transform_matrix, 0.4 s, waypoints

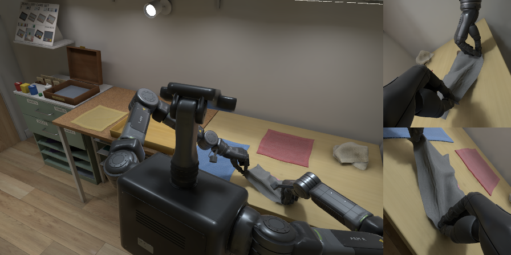R 496 -183 765, 0 0 -100, 88 48 0, 0, tips 14 44 124, 24 48 125, 4 47 125, -12 47 122, -27 49 109. L 520 14 813, 16 -30 -94, -44 83 -34, 0, tips 14 -41 124, 20 -50 125, 7 -45 63, -10 -43 56, -22 -42 51. Base. Camera -337 -272 1602, 71 46 -54, 54 -84 -1
right matrix: -0.484 0.875 0.001 0.496 0.875 0.484 0.001 -0.183 0.000 0.002 -1.000 0.765; gripper: 0.000; thumb: 0.014 0.044 0.124; index: 0.024 0.048 0.125; middle: 0.004 0.047 0.125; ring: -0.012 0.047 0.122; little: -0.027 0.049 0.109
left matrix: -0.884 -0.440 0.157 0.520 -0.467 0.830 -0.303 0.014 0.003 -0.341 -0.940 0.813; gripper: 0.000; thumb: 0.014 -0.041 0.124; index: 0.020 -0.050 0.125; middle: 0.007 -0.045 0.063; ring: -0.010 -0.043 0.056; little: -0.022 -0.042 0.051
base: 0.000 0.000 0.000

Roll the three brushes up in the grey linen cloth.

right matrix: -0.483 0.875 -0.002 0.495 0.875 0.483 0.001 -0.185 0.002 -0.001 -1.000 0.765; thumb: 0.017 0.060 0.118; index: 0.019 0.038 0.121; middle: 0.005 0.043 0.123
left matrix: -0.884 -0.441 0.157 0.521 -0.468 0.830 -0.303 0.014 0.003 -0.341 -0.940 0.813; thumb: 0.016 -0.060 0.117; index: 0.019 -0.033 0.118; ring: -0.011 -0.043 0.056; little: -0.021 -0.042 0.051
